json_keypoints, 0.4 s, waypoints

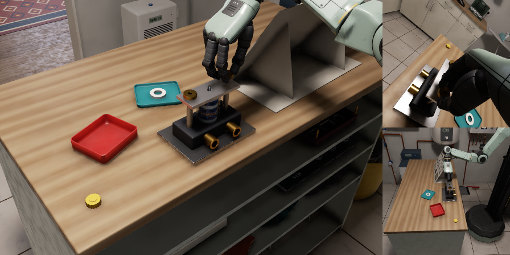R 604 -25 156, 0 0 -100, 24 97 0, 20, tips 19 36 148, 31 74 150, 8 76 150, -13 52 67. Camera 208 685 628, 45 -64 -62, -81 -58 2
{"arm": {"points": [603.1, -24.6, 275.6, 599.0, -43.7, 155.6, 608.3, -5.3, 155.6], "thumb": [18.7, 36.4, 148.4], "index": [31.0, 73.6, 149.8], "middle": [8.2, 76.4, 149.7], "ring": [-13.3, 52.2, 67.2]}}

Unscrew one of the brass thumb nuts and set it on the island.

{"arm": {"points": [602.5, -23.7, 283.6, 599.8, -35.9, 163.6, 605.8, -11.4, 163.6], "thumb": [19.8, 52.4, 143.4], "index": [29.7, 65.7, 147.9], "middle": [7.9, 68.0, 146.7], "ring": [-13.3, 52.3, 67.2]}}
